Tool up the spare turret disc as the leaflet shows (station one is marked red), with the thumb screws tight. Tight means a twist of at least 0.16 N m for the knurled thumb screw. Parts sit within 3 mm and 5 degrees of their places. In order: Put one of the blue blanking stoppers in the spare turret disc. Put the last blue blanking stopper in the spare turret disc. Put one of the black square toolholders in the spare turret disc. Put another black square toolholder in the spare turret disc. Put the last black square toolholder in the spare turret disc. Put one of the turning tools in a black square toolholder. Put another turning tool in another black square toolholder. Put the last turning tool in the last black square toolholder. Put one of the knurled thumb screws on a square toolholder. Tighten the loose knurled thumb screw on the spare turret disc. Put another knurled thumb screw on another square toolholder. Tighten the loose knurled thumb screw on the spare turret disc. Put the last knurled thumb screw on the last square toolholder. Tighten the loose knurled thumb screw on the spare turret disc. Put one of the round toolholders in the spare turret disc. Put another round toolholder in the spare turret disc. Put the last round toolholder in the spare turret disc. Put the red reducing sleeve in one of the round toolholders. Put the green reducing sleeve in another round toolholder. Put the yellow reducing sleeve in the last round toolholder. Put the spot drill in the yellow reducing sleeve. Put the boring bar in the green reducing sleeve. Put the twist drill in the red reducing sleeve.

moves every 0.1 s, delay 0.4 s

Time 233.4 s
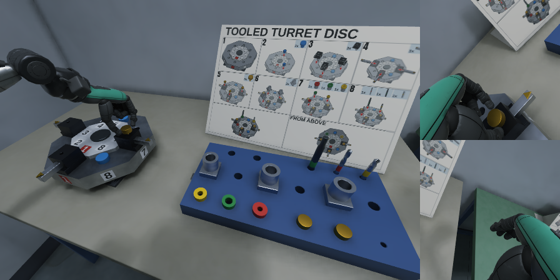C540 R619521271500600500567500574096t515488623i521606624m504606625r487607622l472604602e624530195 L437572353500600501446501416018t515476625i516430625m506457574r490458564l479461559e377535263 E517532

hold
hold
hold
Lt500504500i500494501m499500504
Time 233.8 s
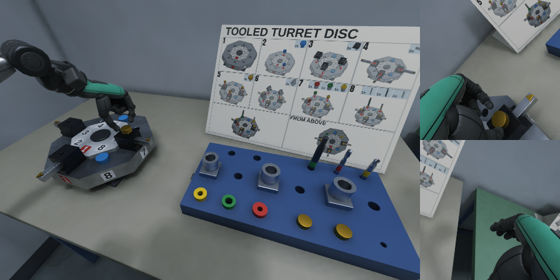C540 R619521271500600500567500574096t515488623i521606624m504606625r487607622l472604602e624530195 L437568352500600501446501416018t515476625i515430625m506457574r490459565l479461559e377535264 E517532

Lt500516501i502484502m499496522
Lt500526500i505474501m498474543
Lt501527499i504474499m498451544
Lt501519498i506484498m499442527
Lt500512497i504490497m502467509
Lm502482500
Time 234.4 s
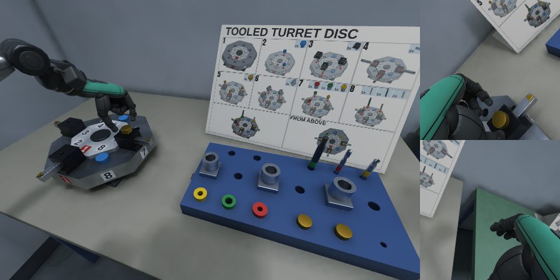C540 R619521271500600500567500574096t515488623i521606624m504606625r487607622l472604602e624530195 L437568352500600501446501416042t515490626i517414627m505452598r490460566l479461559e377535264 E517532

Li501496499m502493499
Lt500502500
hold
hold
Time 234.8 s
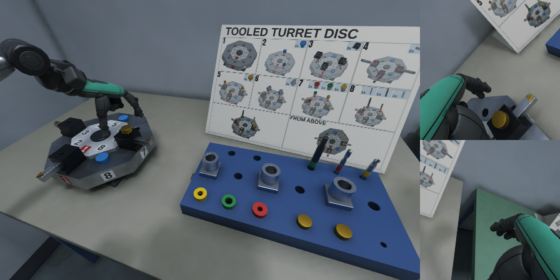C540 R619521271500600500567500574096t515488623i521606624m504606625r487607622l472604602e624530195 L437568352500600501446501416096t515511623i523396624m505399626r490460566l479461559e377535264 E517532

hold
Lt500492501i500503501m500504500
L500500500t500488501i500509501m500509500
Lt500486501i500511501m500513500
